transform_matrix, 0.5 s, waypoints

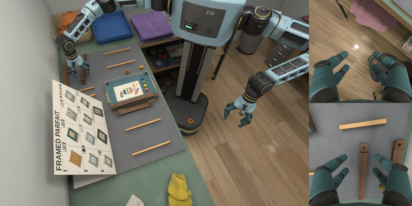R 447 -586 850, -1 1 -100, 63 -78 -2, 59, tips 19 -38 131, 19 38 131, -19 38 131, -19 -38 131. L 403 312 905, 24 -4 -97, -17 -99 0, 55, tips 19 35 131, 19 -35 131, -19 -35 131, -19 35 131. Base. Camera 908 134 1636, -49 -24 -84, -43 90 -1
right matrix: 0.780 0.625 -0.007 0.447 0.625 -0.780 0.014 -0.586 0.004 -0.016 -1.000 0.850; gripper: 0.059; thumb: 0.019 -0.038 0.131; index: 0.019 0.038 0.131; middle: -0.019 0.038 0.131; ring: -0.019 -0.038 0.131
left matrix: 0.956 -0.166 0.241 0.403 -0.161 -0.986 -0.040 0.312 0.244 0.000 -0.970 0.905; gripper: 0.055; thumb: 0.019 0.035 0.131; index: 0.019 -0.035 0.131; middle: -0.019 -0.035 0.131; ring: -0.019 0.035 0.131
base: 0.000 0.000 0.000

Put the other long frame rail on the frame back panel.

right matrix: 0.807 0.591 0.000 0.450 0.591 -0.807 -0.005 -0.598 -0.003 0.004 -1.000 0.835; gripper: 0.060; thumb: 0.019 -0.038 0.132
left matrix: 0.956 -0.166 0.240 0.403 -0.160 -0.986 -0.041 0.312 0.244 0.000 -0.970 0.905; thumb: 0.019 0.036 0.131; index: 0.019 -0.036 0.131; middle: -0.019 -0.036 0.131; ring: -0.019 0.036 0.131
base: 0.000 0.000 0.001
